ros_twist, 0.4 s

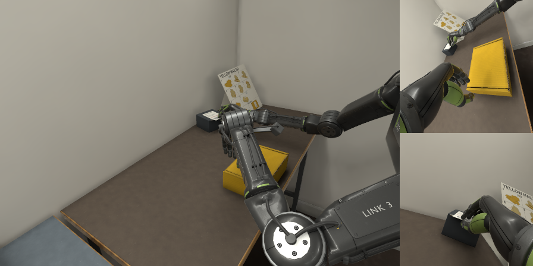R 738 -389 881, 80 13 -59, 60 -26 76, 5, tips 15 40 124, 21 55 126, 4 66 125, -13 67 122, -27 61 109. L 491 46 955, 3 -7 -100, -37 93 -8, 30, tips 15 -24 124, 21 -69 125, 4 -70 125, -13 -70 122, -27 -72 109. Base. Camera 288 669 1396, 43 -78 -46, -89 -46 -4

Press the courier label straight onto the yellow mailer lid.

right_twist: {linear: {x: -0.019, y: 0.004, z: 0.084}, angular: {x: 0.00, y: 0.00, z: 0.00}}
right_gripper: {position: 0.001}
right_thumb: {thumb_x: 0.000, thumb_y: 0.000, thumb_z: 0.000}
right_index: {index_x: 0.000, index_y: 0.000, index_z: 0.000}
right_middle: {middle_x: 0.000, middle_y: 0.000, middle_z: 0.000}
right_ring: {ring_x: 0.000, ring_y: -0.003, ring_z: -0.002}
right_little: {little_x: 0.000, little_y: 0.000, little_z: 0.000}
left_twist: {linear: {x: -0.001, y: 0.000, z: 0.001}, angular: {x: 0.00, y: 0.00, z: 0.00}}
left_gripper: {position: 0.030}
left_thumb: {thumb_x: 0.000, thumb_y: 0.000, thumb_z: 0.000}
left_index: {index_x: 0.000, index_y: 0.000, index_z: 0.000}
left_middle: {middle_x: 0.000, middle_y: 0.000, middle_z: 0.000}
left_ring: {ring_x: 0.000, ring_y: 0.000, ring_z: 0.000}
left_little: {little_x: 0.000, little_y: 0.000, little_z: 0.000}
cmd_vel: {linear: {x: 0.000, y: 0.000}, angular: {z: 0.000}}
